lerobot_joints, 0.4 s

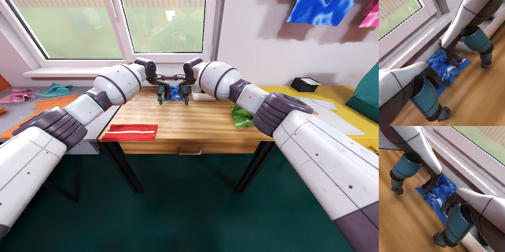R joints 116 11 -73 52 61 -63 22, 1023 34 784, -7 -1 -100, 94 33 -7, 66, tips 21 15 153, 30 101 155, 6 102 155. L joints 110 26 -62 59 61 -66 8, 1023 172 784, -6 3 -100, -94 33 7, 66, tips 21 -15 153, 30 -101 154, 6 -102 154. Torso joints 265. Base. Head 0 42. Camera 266 0 1220, 74 0 -67, 0 -100 0
{"right_j1.pos": 115.5, "right_j2.pos": 11.2, "right_j3.pos": -73.1, "right_j4.pos": 52.4, "right_j5.pos": 61.0, "right_j6.pos": -63.1, "right_j7.pos": 21.9, "right_grip.pos": 55, "right_thumb_x.pos": 21.1, "right_thumb_y.pos": 15.0, "right_thumb_z.pos": 153.4, "right_index_x.pos": 29.9, "right_index_y.pos": 101.0, "right_index_z.pos": 154.8, "right_middle_x.pos": 5.6, "right_middle_y.pos": 101.6, "right_middle_z.pos": 154.7, "left_j1.pos": 110.0, "left_j2.pos": 26.3, "left_j3.pos": -62.0, "left_j4.pos": 59.2, "left_j5.pos": 61.5, "left_j6.pos": -66.3, "left_j7.pos": 8.2, "left_grip.pos": 55, "left_thumb_x.pos": 20.8, "left_thumb_y.pos": -15.0, "left_thumb_z.pos": 153.2, "left_index_x.pos": 30.1, "left_index_y.pos": -100.7, "left_index_z.pos": 154.5, "left_middle_x.pos": 5.7, "left_middle_y.pos": -101.8, "left_middle_z.pos": 154.0, "t1.pos": 265.2, "forward.pos": 0.0, "left.pos": 0.0, "turn_left.pos": 0.0, "pan.pos": 0.1, "tilt.pos": 41.9}

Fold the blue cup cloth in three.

{"right_j1.pos": 114.4, "right_j2.pos": 15.3, "right_j3.pos": -73.3, "right_j4.pos": 61.1, "right_j5.pos": 59.1, "right_j6.pos": -65.8, "right_j7.pos": 26.9, "right_grip.pos": 55, "right_thumb_x.pos": 21.1, "right_thumb_y.pos": 14.8, "right_thumb_z.pos": 153.4, "right_index_x.pos": 29.9, "right_index_y.pos": 100.7, "right_index_z.pos": 155.0, "right_middle_x.pos": 5.6, "right_middle_y.pos": 101.5, "right_middle_z.pos": 154.8, "left_j1.pos": 108.2, "left_j2.pos": 29.5, "left_j3.pos": -61.8, "left_j4.pos": 66.6, "left_j5.pos": 60.2, "left_j6.pos": -68.2, "left_j7.pos": 12.7, "left_grip.pos": 55, "left_thumb_x.pos": 20.9, "left_thumb_y.pos": -15.1, "left_thumb_z.pos": 153.2, "left_index_x.pos": 30.1, "left_index_y.pos": -100.9, "left_index_z.pos": 154.5, "left_middle_x.pos": 6.7, "left_middle_y.pos": -100.7, "left_middle_z.pos": 154.5, "t1.pos": 265.1, "forward.pos": 0.0, "left.pos": 0.1, "turn_left.pos": 0.0, "pan.pos": 0.0, "tilt.pos": 42.0}
